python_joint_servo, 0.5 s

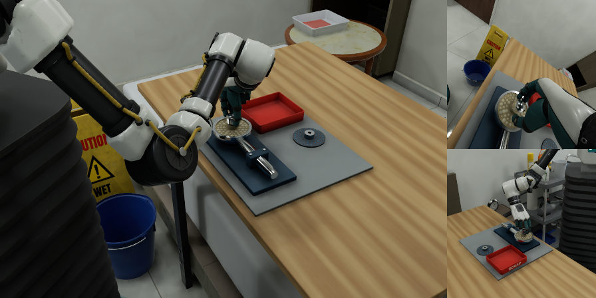R joints 9 32 101 55 -79 -37, 456 -319 94, -1 0 -100, 72 70 -1, 35, tips 15 22 124, 24 72 126, 6 72 125, -10 41 60, -22 41 54. Torso joints 442. Base. Camera -399 -722 696, 72 36 -60, 44 -90 -2
arm.servo_j([0.165, 0.555, 1.758, 0.966, -1.386, -0.638])
arm.gripper.move(0.035)
arm.move_thumb(0.015, 0.022, 0.124)
arm.move_index(0.024, 0.072, 0.126)
arm.move_middle(0.006, 0.072, 0.125)
arm.move_ring(-0.010, 0.041, 0.060)
arm.move_little(-0.022, 0.041, 0.054)
torso.move(0.442)
base.move(0.000, 0.000, 0.000)

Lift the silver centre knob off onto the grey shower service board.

arm.servo_j([0.069, 0.209, 1.888, -0.005, -1.344, 0.357])
arm.gripper.move(0.034)
arm.move_index(0.024, 0.072, 0.125)
arm.move_middle(0.006, 0.071, 0.125)
arm.move_ring(-0.010, 0.040, 0.065)
arm.move_little(-0.022, 0.041, 0.057)
